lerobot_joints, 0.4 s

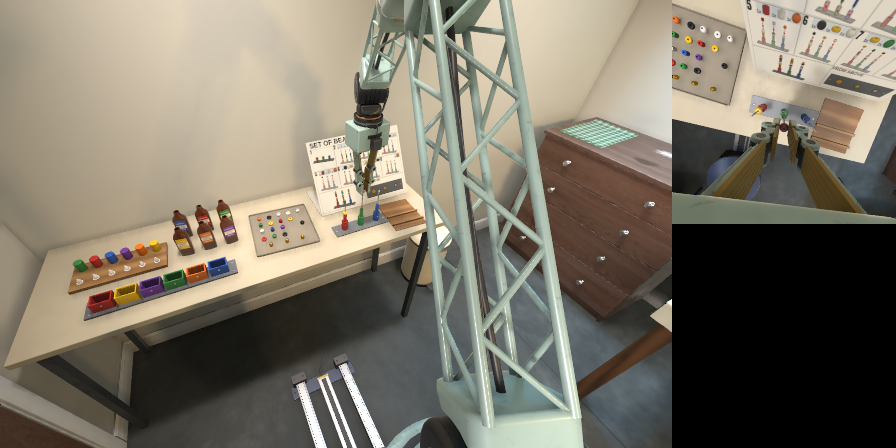R joints 17 44 91 0 45 -24, 839 -252 190, 0 0 -100, 13 -99 0, 16. Torso joints 146. Camera 57 178 803, 69 -28 -67, -38 -92 0
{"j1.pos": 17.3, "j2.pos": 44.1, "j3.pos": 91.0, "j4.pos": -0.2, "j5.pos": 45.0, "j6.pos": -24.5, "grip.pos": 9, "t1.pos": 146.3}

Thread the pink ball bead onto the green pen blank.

{"j1.pos": 17.3, "j2.pos": 45.9, "j3.pos": 91.7, "j4.pos": -0.1, "j5.pos": 42.4, "j6.pos": -24.5, "grip.pos": 7, "t1.pos": 146.3}
